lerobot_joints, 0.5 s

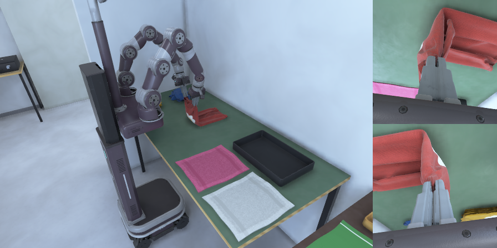R joints -7 31 -1 125 -136 -29 60, 401 -72 959, 2 34 -94, -100 5 0, 5. L joints -6 19 25 105 37 35 -117, 414 73 961, -1 -35 -94, 100 -4 0, 2. Torso joints 723. Base. Camera -292 -1237 1629, 40 76 -52, 86 -51 -7
{"right_j1.pos": -7.0, "right_j2.pos": 31.1, "right_j3.pos": -0.6, "right_j4.pos": 124.6, "right_j5.pos": -135.8, "right_j6.pos": -28.6, "right_j7.pos": 60.2, "right_grip.pos": 5, "left_j1.pos": -6.3, "left_j2.pos": 19.1, "left_j3.pos": 25.2, "left_j4.pos": 104.8, "left_j5.pos": 37.0, "left_j6.pos": 34.9, "left_j7.pos": -117.2, "left_grip.pos": 2, "t1.pos": 722.5, "forward.pos": 0.0, "left.pos": 0.0, "turn_left.pos": 0.0}

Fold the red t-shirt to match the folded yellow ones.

{"right_j1.pos": -6.5, "right_j2.pos": 33.8, "right_j3.pos": -2.2, "right_j4.pos": 120.1, "right_j5.pos": -140.2, "right_j6.pos": -31.5, "right_j7.pos": 64.6, "right_grip.pos": 7, "left_j1.pos": -6.2, "left_j2.pos": 22.2, "left_j3.pos": 23.1, "left_j4.pos": 100.6, "left_j5.pos": 34.5, "left_j6.pos": 37.2, "left_j7.pos": -114.2, "left_grip.pos": 0, "t1.pos": 722.5, "forward.pos": 0.1, "left.pos": 0.0, "turn_left.pos": 0.0}
